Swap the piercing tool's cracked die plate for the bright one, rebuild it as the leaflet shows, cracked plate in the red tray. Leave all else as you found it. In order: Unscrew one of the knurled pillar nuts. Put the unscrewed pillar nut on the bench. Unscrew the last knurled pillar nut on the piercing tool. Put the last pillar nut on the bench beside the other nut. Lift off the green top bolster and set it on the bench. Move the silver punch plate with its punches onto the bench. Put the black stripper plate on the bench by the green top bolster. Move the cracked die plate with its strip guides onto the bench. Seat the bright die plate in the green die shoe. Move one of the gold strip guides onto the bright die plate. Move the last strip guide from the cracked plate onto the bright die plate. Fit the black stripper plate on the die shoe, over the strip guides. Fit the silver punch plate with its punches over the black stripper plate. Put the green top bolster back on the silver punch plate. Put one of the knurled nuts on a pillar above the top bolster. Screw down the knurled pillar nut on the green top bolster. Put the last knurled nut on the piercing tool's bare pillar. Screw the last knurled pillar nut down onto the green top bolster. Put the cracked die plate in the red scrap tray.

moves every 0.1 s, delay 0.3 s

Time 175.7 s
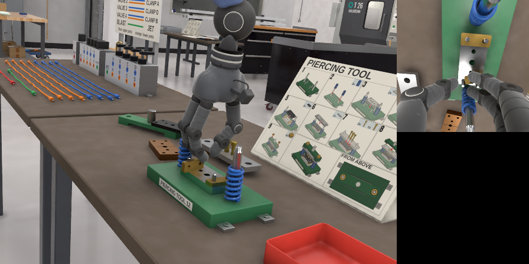C516 R513569467493599510416500445016t500480676i515519678m485519678e472448363

R499502503496500497500
R500503501
R501502499
R501500497
R502499497
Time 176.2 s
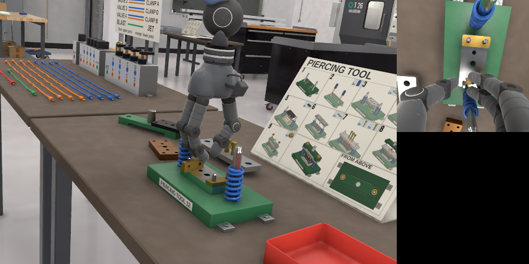C516 R513570468500600500416500445016t500480676i515519678m485519678e472444373

R502499497
R503499497
R502496497
R501493497t500499500i500501500m500501500
R500489498e498495499
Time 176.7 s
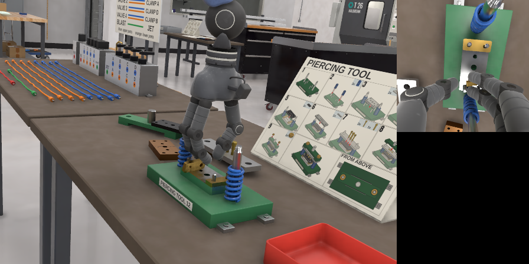C516 R514570466500600500416500445016t500480676i515519678m485519678e472445372

R498487499t500495500i500504500m500504500
R496490499t500494500i500505500m500505500
R494496498t500496500i500504500m500504500
R494499496t500493500i500508500m500508500
R494498496t500496500i500504500m500504500
